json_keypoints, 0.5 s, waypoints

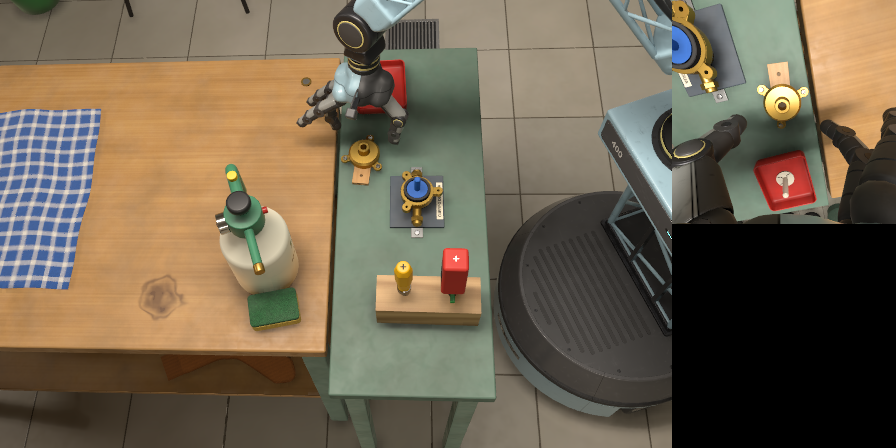R 574 -324 78, 9 12 -99, 80 -60 0, 102, tips 0 -64 176, 30 124 157, 0 61 178, -30 125 157. Camera 786 477 1315, -6 -44 -89, -95 31 -9
{"arm": {"points": [563.8, -337.8, 196.3, 525.8, -287.2, 77.6, 623.1, -360.0, 77.7], "thumb": [0.0, -63.5, 176.0], "index": [30.3, 124.2, 157.0], "middle": [0.0, 61.3, 178.1], "ring": [-30.3, 124.8, 156.7]}}

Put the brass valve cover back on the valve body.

{"arm": {"points": [570.8, -328.6, 175.0, 539.4, -282.9, 56.3, 623.7, -346.0, 56.4], "thumb": [0.0, -52.7, 176.0], "index": [30.3, 123.6, 157.4], "middle": [0.0, 52.7, 178.1], "ring": [-30.3, 125.7, 156.7]}}
